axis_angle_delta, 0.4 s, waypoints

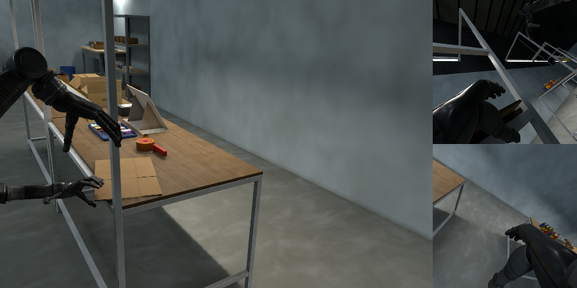R 439 -322 1203, 9 0 -100, 100 0 9, 96, tips 15 -12 123, 21 106 124, 4 106 125, -13 107 122, -28 104 102. L 439 221 787, 71 -63 -32, -21 24 -95, 90, tips 15 6 124, 21 -99 126, 4 -99 125, -13 -100 122, -28 -100 105. Base. Camera 439 -1172 1491, 34 88 -32, 94 -34 5

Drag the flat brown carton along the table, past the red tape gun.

right position: -0.1 0.1 0.1; rotation: -0.85 -0.52 -0.02 0.1; thumb: 0.0 0.0 0.0
left position: -3.5 3.4 0.2; rotation: 0.99 -0.09 -0.12 11.7; gripper: 9.0; thumb: 0.0 0.0 0.0; index: 0.0 0.0 0.0; middle: 0.0 0.0 0.0; ring: 0.0 0.0 0.0; little: 0.0 0.0 0.1
base: 0.0 0.0 0.0
